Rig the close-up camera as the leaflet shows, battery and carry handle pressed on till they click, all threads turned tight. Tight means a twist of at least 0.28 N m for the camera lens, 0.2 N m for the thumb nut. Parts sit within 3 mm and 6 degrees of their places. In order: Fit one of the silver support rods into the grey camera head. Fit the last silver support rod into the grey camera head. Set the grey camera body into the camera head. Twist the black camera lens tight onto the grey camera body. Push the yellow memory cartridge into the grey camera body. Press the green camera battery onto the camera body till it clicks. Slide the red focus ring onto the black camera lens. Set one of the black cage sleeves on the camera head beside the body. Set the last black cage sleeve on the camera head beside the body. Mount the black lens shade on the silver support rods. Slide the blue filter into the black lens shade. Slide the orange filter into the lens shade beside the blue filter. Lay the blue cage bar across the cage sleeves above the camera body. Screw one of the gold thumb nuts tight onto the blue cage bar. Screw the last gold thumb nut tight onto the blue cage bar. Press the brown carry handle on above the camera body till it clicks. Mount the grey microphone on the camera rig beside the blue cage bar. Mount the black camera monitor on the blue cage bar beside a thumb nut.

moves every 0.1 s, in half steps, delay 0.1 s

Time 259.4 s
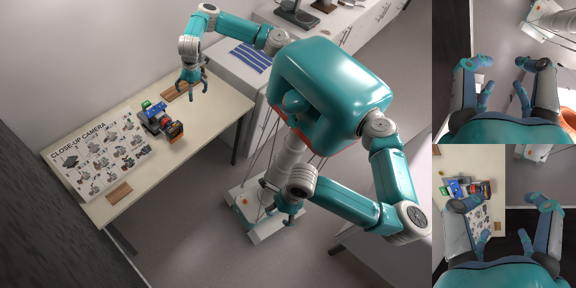C556 R478701456501600501499501400086t500450623i550500623m500550623r450500623e493661525 L554700326500600500477500597053t500533623i533500623m500467623r467500623e621664305

hold
hold
hold
hold
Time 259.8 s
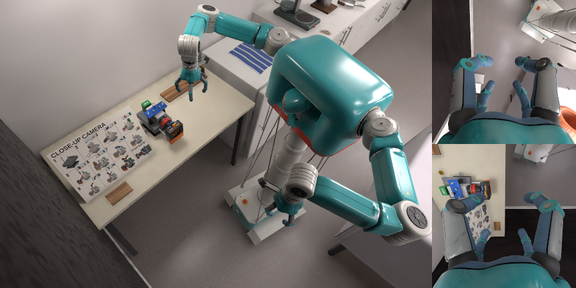C556 R478701456501600501500501400086t500450623i550500623m500550623r450500623e493662525 L553700326500600500477500597053t500533623i533500623m500467623r467500623e620665305

B504500494
B513500482
B523499465
R494500500 L492500500 B532498451
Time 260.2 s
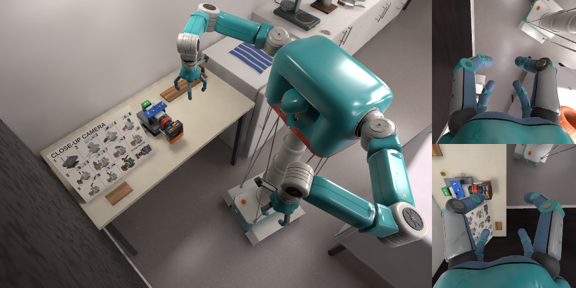C556 R475700459500600501495501400086t500450623i550500623m500550623r450500623e492662527 L545699326500600500482500598053t500533623i533500623m500467623r467500623e610665302

R494500502499502498500 B539497441
B545496435
R501498502 L500498500 B549494433
B551492437
